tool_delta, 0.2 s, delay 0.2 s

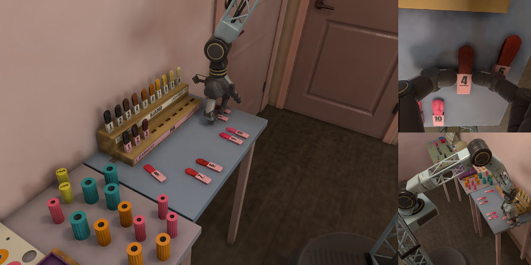R 105 657 987, 8 100 0, 52 -4 86, 21, tips 0 -23 158, 30 125 157, 0 21 160, -30 124 157. Camera 1464, 3 60 80, 100 -5 0

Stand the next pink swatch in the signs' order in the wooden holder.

R500500499497500500480t500503499i500497502m500495498r500498502
